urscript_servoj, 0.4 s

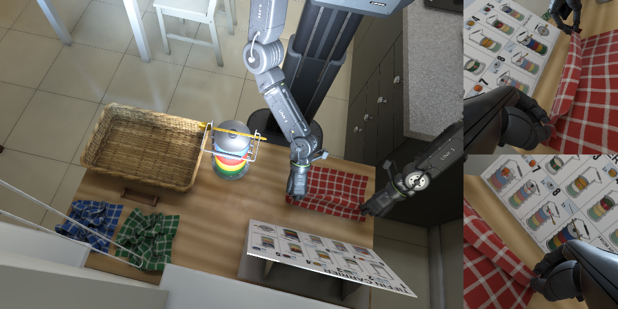R joints 19 1 -55 56 -16 -41 57, 464 15 56, 0 0 -100, 98 17 0, 0, tips 16 39 103, 20 50 106, 5 43 104, -8 36 47, -18 35 43. L joints 44 41 -104 60 -7 4 75, 462 251 55, 0 0 -100, -77 64 0, 0, tips 13 -36 103, 20 -47 105, 5 -45 105, -8 -36 47, -18 -35 43. Torso joints 929. Base. Camera 842 -171 1069, -42 -5 -91, -22 97 4
servoj([0.3283, 0.0247, -0.9575, 0.9757, -0.2713, -0.7078, 0.9867]) # right
rq_move(255) # right
set_thumb([0.016, 0.039, 0.103]) # right
set_index([0.020, 0.050, 0.106]) # right
set_middle([0.005, 0.043, 0.104]) # right
set_ring([-0.008, 0.036, 0.047]) # right
set_little([-0.018, 0.035, 0.043]) # right
servoj([0.7693, 0.7072, -1.8103, 1.0515, -0.1220, 0.0775, 1.3037]) # left
rq_move(255) # left
set_thumb([0.013, -0.036, 0.103]) # left
set_index([0.020, -0.047, 0.105]) # left
set_middle([0.005, -0.045, 0.105]) # left
set_ring([-0.008, -0.036, 0.047]) # left
set_little([-0.018, -0.035, 0.043]) # left
set_torso([0.929])
set_base([0.000, 0.000, 0.0000])

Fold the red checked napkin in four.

servoj([0.3057, 0.0795, -0.9992, 1.0485, -0.1021, -0.7170, 0.8413]) # right
set_thumb([0.014, 0.045, 0.100]) # right
set_index([0.018, 0.041, 0.103]) # right
set_middle([0.005, 0.041, 0.103]) # right
set_ring([-0.009, 0.035, 0.047]) # right
servoj([0.8112, 0.7207, -1.9377, 1.1028, -0.0828, 0.0659, 1.3625]) # left
set_thumb([0.014, -0.043, 0.100]) # left
set_index([0.019, -0.042, 0.103]) # left
set_middle([0.005, -0.041, 0.103]) # left
set_ring([-0.009, -0.036, 0.047]) # left
set_base([0.000, 0.000, -0.0002])
